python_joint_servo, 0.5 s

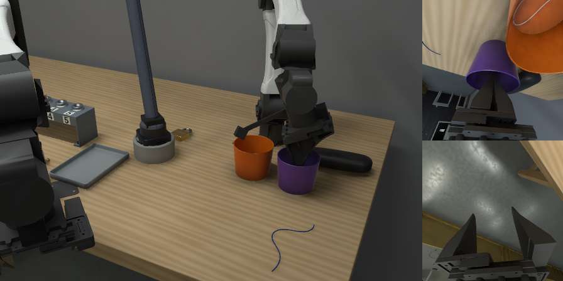R joints 0 23 77 79 88 1, 394 -294 919, 1 3 -100, 1 100 3, 75. L joints 25 -14 131 57 113 78, 266 232 855, 25 31 -92, -81 59 -2, 0. Camera 914 -289 1333, -80 39 -46, 43 90 0
right.servo_j([0.001, 0.406, 1.343, 1.385, 1.544, 0.013])
right.gripper.move(0.075)
left.servo_j([0.441, -0.252, 2.295, 1.002, 1.971, 1.363])
left.gripper.move(0.000)

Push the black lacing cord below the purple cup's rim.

left.servo_j([0.445, -0.249, 2.295, 1.002, 1.972, 1.363])
left.gripper.move(0.012)
